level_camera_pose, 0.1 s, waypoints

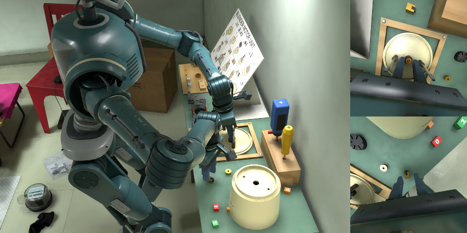R 44 890 802, 0 100 0, -54 0 -84, 30. L 133 891 983, 20 98 1, 7 0 -100, 23. Base. Camera 1734, -4 63 77, 100 7 0
R511722451500600500446500416030 L533723496520598501507500400023 B500500500

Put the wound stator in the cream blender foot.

R511722451500600499447500415030 L533709496520598501507500400023
